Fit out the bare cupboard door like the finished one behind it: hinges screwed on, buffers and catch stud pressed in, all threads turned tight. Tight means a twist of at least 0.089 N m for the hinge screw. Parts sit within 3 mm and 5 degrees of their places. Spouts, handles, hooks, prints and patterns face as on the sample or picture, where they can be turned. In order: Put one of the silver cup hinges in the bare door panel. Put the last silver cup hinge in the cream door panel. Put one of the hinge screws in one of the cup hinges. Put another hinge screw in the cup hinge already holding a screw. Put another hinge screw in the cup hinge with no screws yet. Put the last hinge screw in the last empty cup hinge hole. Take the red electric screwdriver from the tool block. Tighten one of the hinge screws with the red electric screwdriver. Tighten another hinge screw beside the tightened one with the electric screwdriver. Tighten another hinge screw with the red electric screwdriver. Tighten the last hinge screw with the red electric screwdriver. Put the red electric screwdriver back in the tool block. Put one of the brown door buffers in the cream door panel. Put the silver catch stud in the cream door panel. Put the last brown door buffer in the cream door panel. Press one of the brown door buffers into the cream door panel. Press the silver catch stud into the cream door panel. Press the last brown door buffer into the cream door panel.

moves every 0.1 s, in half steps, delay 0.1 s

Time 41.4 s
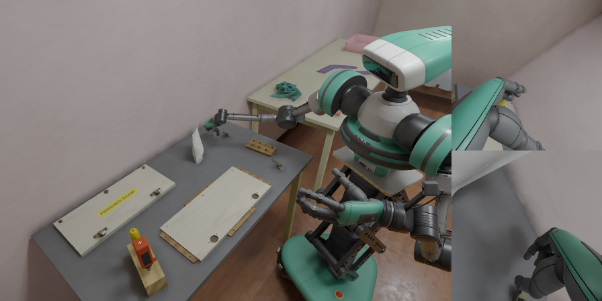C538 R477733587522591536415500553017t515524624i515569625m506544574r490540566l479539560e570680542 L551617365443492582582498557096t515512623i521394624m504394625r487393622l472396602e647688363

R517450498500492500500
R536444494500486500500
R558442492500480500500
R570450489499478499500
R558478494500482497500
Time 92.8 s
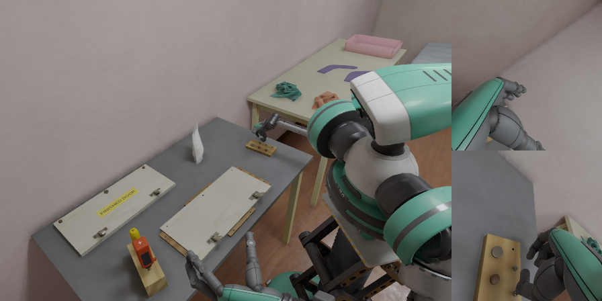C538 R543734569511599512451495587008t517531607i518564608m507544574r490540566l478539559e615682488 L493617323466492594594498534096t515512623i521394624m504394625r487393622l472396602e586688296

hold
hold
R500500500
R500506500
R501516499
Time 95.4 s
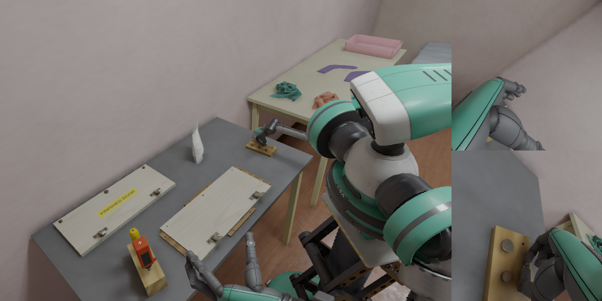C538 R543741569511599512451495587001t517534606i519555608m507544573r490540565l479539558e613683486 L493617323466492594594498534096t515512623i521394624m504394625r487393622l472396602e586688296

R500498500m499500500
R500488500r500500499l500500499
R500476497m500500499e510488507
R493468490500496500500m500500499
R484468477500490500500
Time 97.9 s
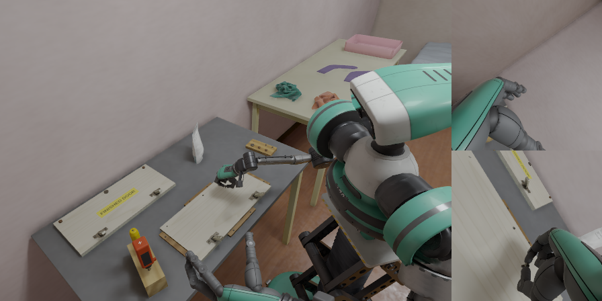C538 R491728465499599517403495525001t517534606i519555608m506544573r490540565l479539558e595694479 L493617323466492594594498534096t515512623i521394624m504394625r487393622l472396602e586688296

R473502385500478500500
R475502386500476500500
R478504383497476500500
R480506383497476500500
R483512389499476501500
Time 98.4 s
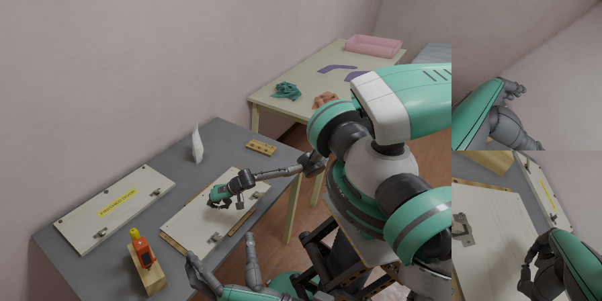C538 R485729435496599516400495504001t517534606i519555608m506544573r490540565l479539558e583699470 L493617323466492594594498534096t515512623i521394624m504394625r487393622l472396602e586688296

R483520401499478501500
R489530430500482500500
R494532462500488500500
R500522486497494500500
hold
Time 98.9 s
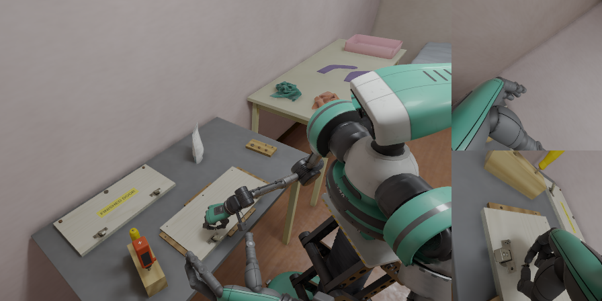C538 R482736419494599515401495491001t517534606i519555608m506544573r490540565l479539558e578700464 L493618323466492594594498534096t515512623i521394624m504394625r487393622l472396602e586688296

R501502501
hold
hold
R503506497
R509510495
R509512495
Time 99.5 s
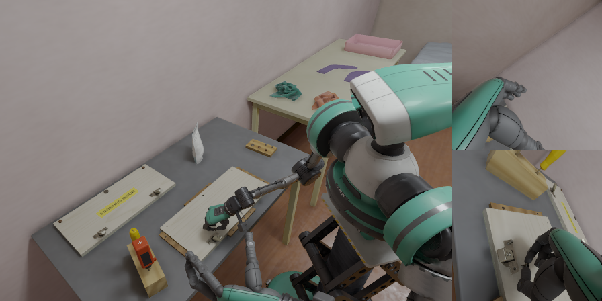C538 R483737418494599514401495491001t517534606i519555608m506544573r490540565l479539558e579700464 L493618323466492594594498534096t515512623i521394624m504394625r487393622l472396602e586688296

R503510497i500499499
R500508500
hold
hold
hold
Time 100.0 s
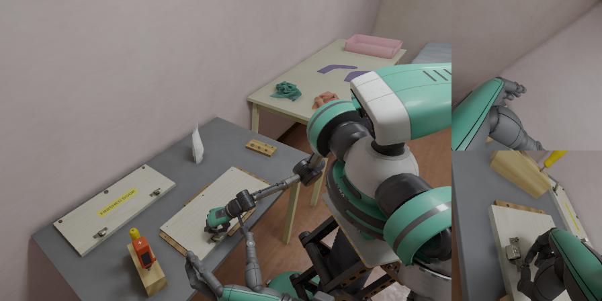C538 R484739418494599514401495491001t517534606i519555608m506544573r490540565l479539558e580701463 L493617323466492594594498534096t515512623i521394624m504394625r487393622l472396602e586688296

R501500499
R501502499
R501504499
R500504500
hold
hold
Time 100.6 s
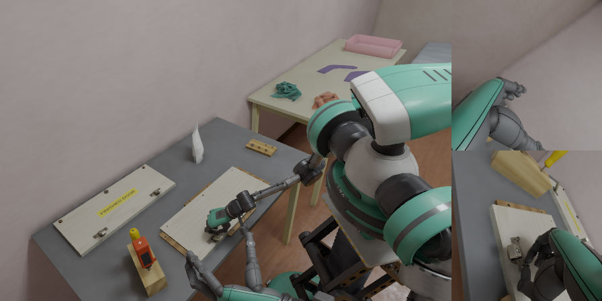C538 R484740418494599514401495491001t517534606i519555608m506544573r490540565l479539558e580701463 L493617323466492594594498534096t515512623i521394624m504394625r487393622l472396602e586688296

hold
R500502500
hold
R500502500
hold
hold
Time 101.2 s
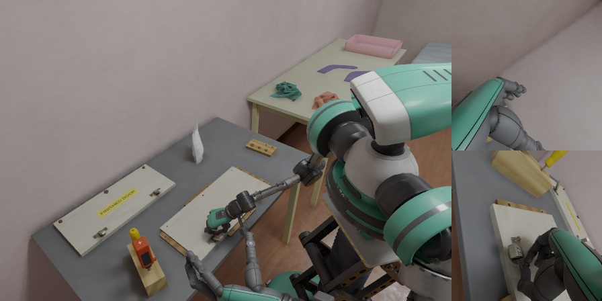C538 R484740418494599514401495491001t517534606i519555608m506544573r490540565l479539558e580701463 L493617323466492594594498534096t515512623i521394624m504394625r487393622l472396602e586688296

R500500500
hold
R500500500501498501500
hold
R500500500500500500500
hold
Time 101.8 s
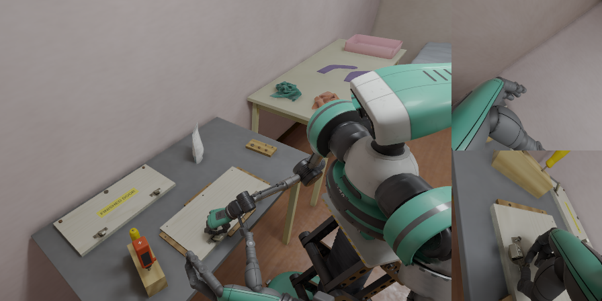C538 R484740418493599515401495490001t517534606i519555608m506544573r490540565l479539558e580701463 L493617323466492594594498534096t515512623i521394624m504394625r487393622l472396602e586688296

hold
R500500500
R500502500
hold
hold
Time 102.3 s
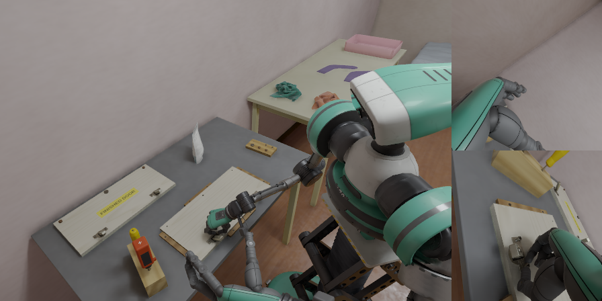C538 R484741418493599515401495490002t517533606i519556608m506544573r490540565l479539558e580701463 L493617323466492594594498534096t515512623i521394624m504394625r487393622l472396602e586688296

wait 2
Ri500499500
Rt500499500i500501500
Rt500498500i500502500
Rt500497501i500503500
Rt500496500i499504500
Ri499506500m500500501
Rt500499500i499505500r500500501l500500501
hold
Rm500500501
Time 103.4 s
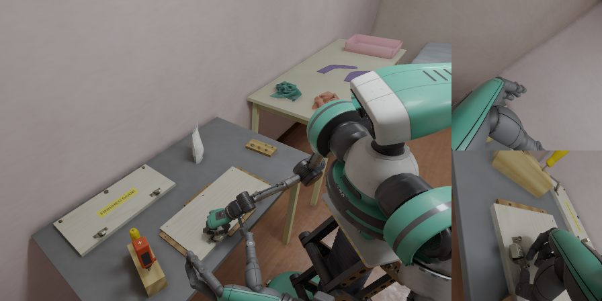C538 R484741418493599515401495490009t517530607i518563608m506544574r490540566l478539559e580701463 L493617323466492594594498534096t515512623i521394624m504394625r487393622l472396602e586688296

Ri500501500
hold
R500494500
R500486500
R500478503
R500474506500502500500
R502472523500508500500
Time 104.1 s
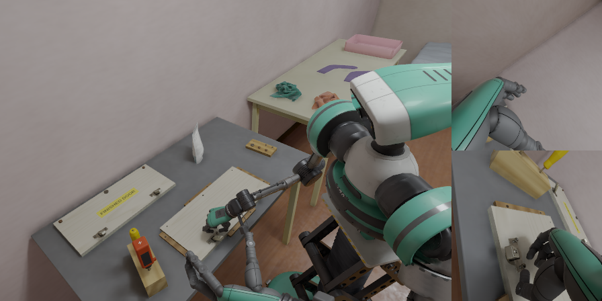C538 R484737418493599515401495491009t517530607i518564608m506544574r490540566l478539559e579701464 L493617323466492594594498534096t515512623i521394624m504394625r487393622l472396602e586688296

R507474551500516500500
R511478581500522500500e520492533
R513482601500526500500e527488540
R514488611501526499500
R515490612501526499500
